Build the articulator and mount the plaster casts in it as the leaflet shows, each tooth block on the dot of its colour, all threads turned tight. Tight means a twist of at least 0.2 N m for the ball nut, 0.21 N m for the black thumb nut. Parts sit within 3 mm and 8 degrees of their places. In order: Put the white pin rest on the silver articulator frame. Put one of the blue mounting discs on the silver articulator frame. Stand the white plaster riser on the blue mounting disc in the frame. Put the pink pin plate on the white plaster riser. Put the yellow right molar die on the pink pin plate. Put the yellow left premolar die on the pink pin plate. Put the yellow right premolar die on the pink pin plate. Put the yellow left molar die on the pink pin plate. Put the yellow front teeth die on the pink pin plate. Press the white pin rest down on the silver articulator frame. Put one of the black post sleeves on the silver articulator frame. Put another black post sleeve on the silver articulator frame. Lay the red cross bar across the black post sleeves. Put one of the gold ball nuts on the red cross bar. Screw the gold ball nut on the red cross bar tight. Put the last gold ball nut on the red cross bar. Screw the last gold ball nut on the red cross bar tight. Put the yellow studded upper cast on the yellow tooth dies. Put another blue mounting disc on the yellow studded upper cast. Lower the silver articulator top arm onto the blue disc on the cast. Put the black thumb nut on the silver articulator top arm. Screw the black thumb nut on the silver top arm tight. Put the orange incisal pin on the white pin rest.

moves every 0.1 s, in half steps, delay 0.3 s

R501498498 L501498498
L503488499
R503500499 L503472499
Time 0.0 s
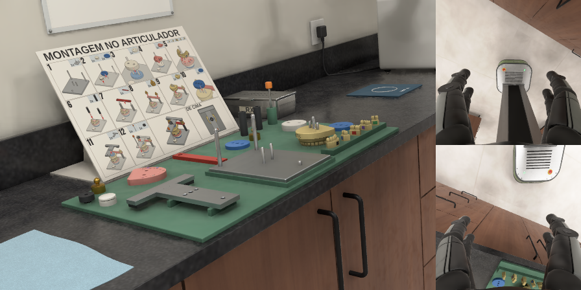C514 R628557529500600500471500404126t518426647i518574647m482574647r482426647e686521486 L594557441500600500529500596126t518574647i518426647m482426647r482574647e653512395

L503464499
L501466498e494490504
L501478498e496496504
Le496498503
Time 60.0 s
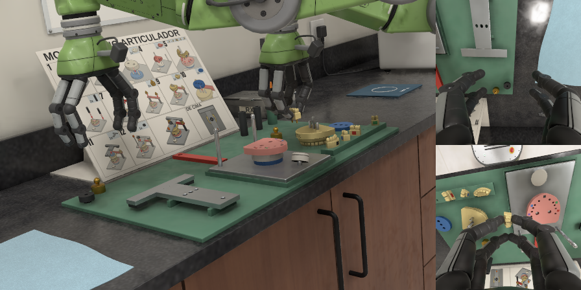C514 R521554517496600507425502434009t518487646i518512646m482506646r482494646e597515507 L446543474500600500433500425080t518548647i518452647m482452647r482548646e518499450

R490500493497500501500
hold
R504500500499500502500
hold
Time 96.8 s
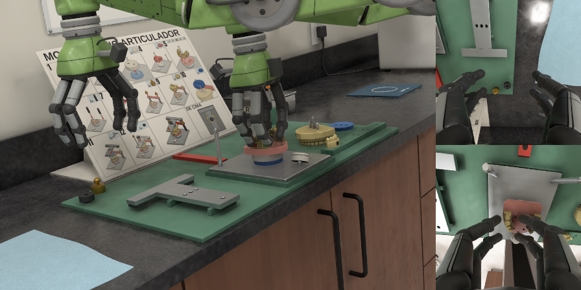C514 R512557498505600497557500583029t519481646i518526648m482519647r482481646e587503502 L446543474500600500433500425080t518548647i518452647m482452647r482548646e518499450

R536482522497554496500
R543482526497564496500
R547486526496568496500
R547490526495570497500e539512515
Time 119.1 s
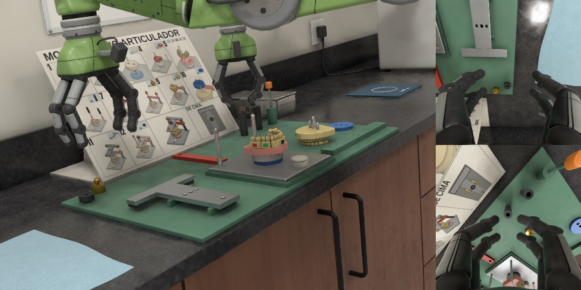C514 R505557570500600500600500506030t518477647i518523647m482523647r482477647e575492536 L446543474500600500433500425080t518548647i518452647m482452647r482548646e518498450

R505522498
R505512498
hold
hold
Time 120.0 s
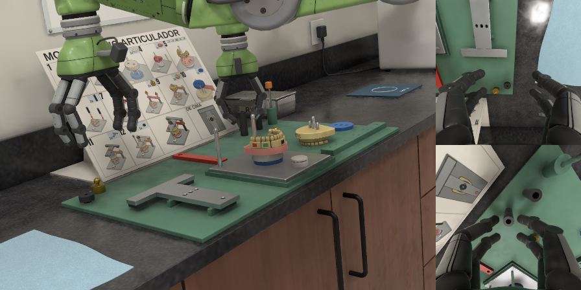C514 R505564570500600500600500506027t518479647i518522647m482522647r482478647e575493536 L446543474500600500433500425080t518548647i518452647m482452647r482548646e518498450

Rt500506500i500495500m500495500r500505500
Rt500501500i500499500m500494500r500505500
Rm500494500r500505500
Rm500494500r500505500
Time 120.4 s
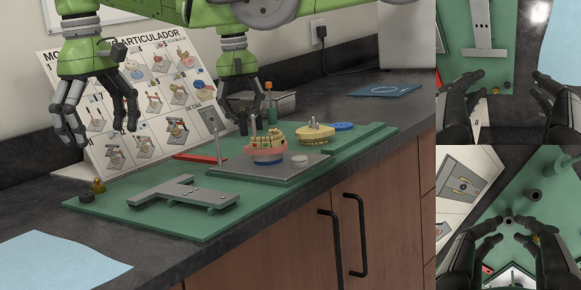C514 R504564570500600500600500506016t518485647i518517647m482516647r482483647e575493536 L446543474500600500433500425080t518548647i518452647m482452647r482548646e518498450

Rm500494500r500505500
Rm500494500r500505500
Rr500505500
Rt500505498i500494498m500496498r500504498
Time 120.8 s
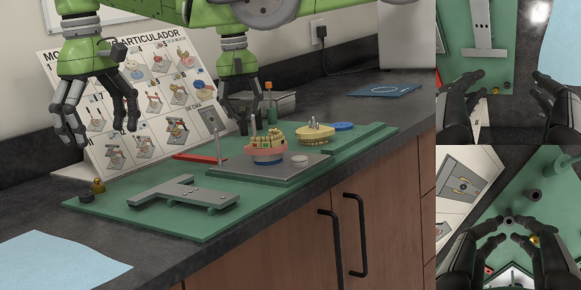C514 R505564570500600500600500506016t518485647i518517647m482509647r482490647e575493536 L446543474500600500433500425080t518548647i518452647m482452647r482548646e518498450

Rt500509496i500489496m500491495r500509495
Rt500511495i500484494m500487492r500512493
Rt500510496m500488493
hold
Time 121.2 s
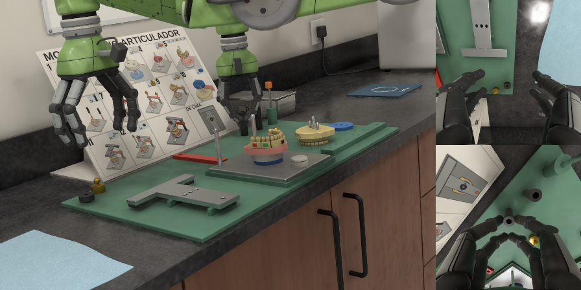C514 R505564570500600500600500506015t518486647i518517647m482506647r482493647e575493536 L446543474500600500433500425080t518548647i518452647m482452647r482548646e518498450

hold
Rm500489495
hold
hold
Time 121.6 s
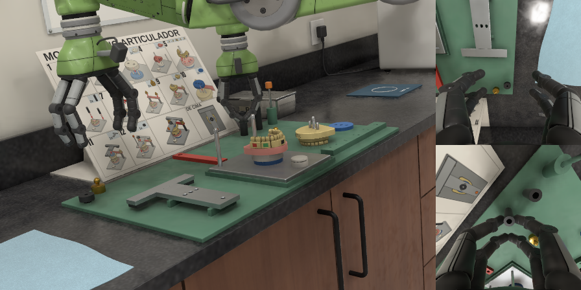C514 R505564570500600500600500506013t518487646i518516647m482505646r482494646e575493536 L446543474500600500433500425080t518548647i518452647m482452647r482548646e518498450

R505496498
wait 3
R506482501
R505464498
R503452486
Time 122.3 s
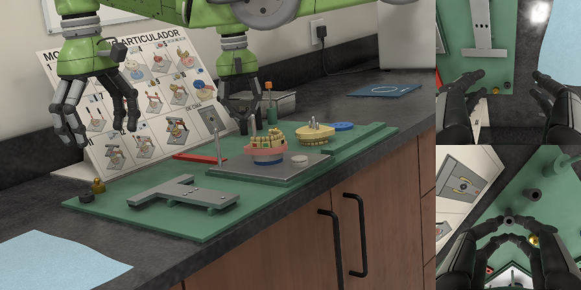C514 R505564569500600500600500506013t518487646i518516647m482505646r482494646e575493536 L446543474500600500433500425080t518548647i518452647m482452647r482548646e518498450

R498450468
R492456440498500499500
R487464415
R483468400
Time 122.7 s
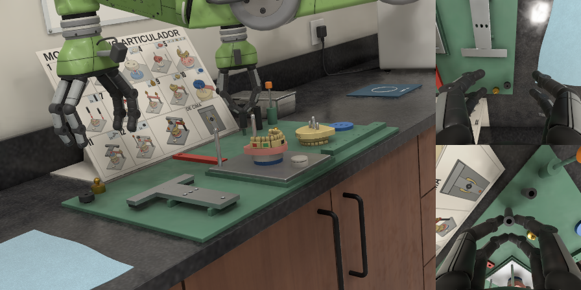C514 R504558569499600500600501506013t518487646i518516647m482505646r482494646e576493535 L446543474500600500433500425080t518548647i518452647m482452647r482548646e518498450

R483468395497500496500
R483466395
R482464397
R484466398496500498500
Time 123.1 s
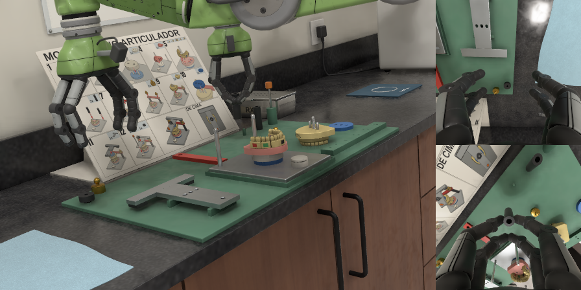C514 R501549550499600500600501506013t518487646i518516647m482505646r482494646e574493525 L446543474500600500433500425080t518548647i518452647m482452647r482548646e518498450

R484466398
R484468398
R484474398498500499500
R485484410
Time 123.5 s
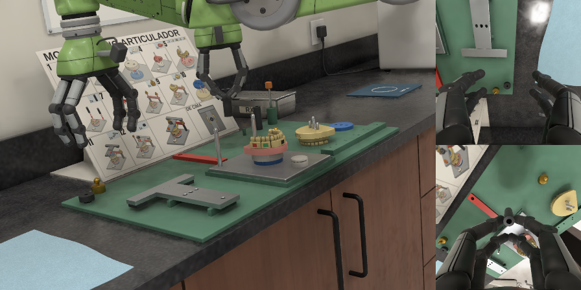C514 R496542528501600498600499506013t518487646i518516647m482505646r482494646e571489515 L446543474500600500433500425080t518548647i518452647m482452647r482548646e518498450

R489496428498500499500
R494502450
R497504470
R503502486497500501500
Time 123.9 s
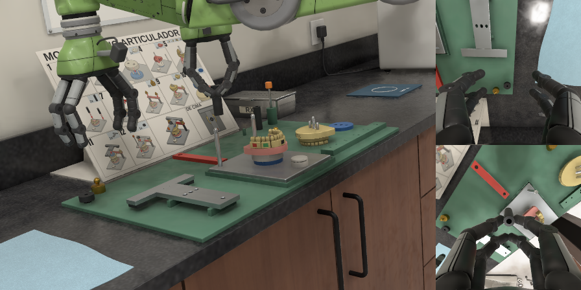C514 R492538508502600498600498505013t518487646i518516647m482505646r482494646e567486506 L446543474500600500433500425080t518548647i518452647m482452647r482548646e518498450

R504502496
R504498500
hold
hold
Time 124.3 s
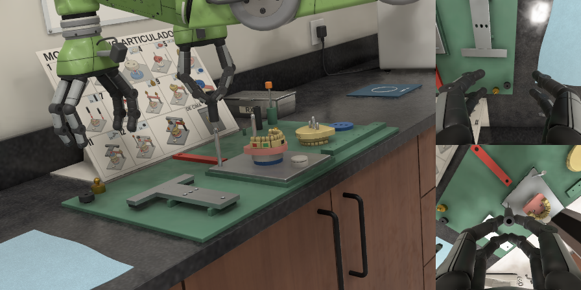C514 R491539502502600497600498506013t518487646i518516647m482505646r482494646e567485504 L446543474500600500433500425080t518548647i518452647m482452647r482548646e518498450

hold
R504506502
R504512502
R504514502
R504512500
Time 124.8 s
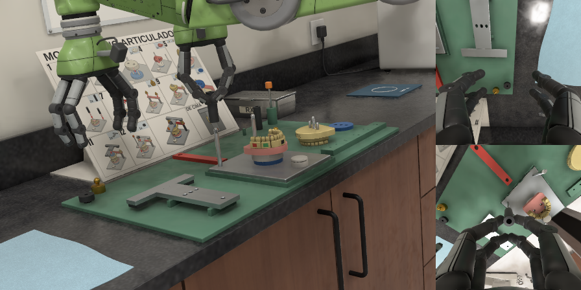C514 R490540502502600496600498506013t518487646i518516647m482505646r482494646e567486504 L446543474500600500433500425080t518548647i518452647m482452647r482548646e518498450

hold
R504500500
hold
hold
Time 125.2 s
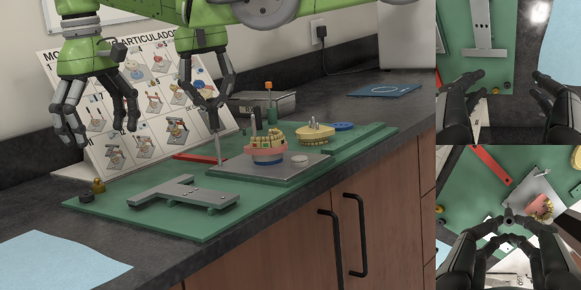C514 R490543502502600496600498506013t518487646i518516647m482505646r482494646e567487504 L446543474500600500433500425080t518548647i518452647m482452647r482548646e518498450

R506510501
R506524501
R504536500
R504540500
R504542500
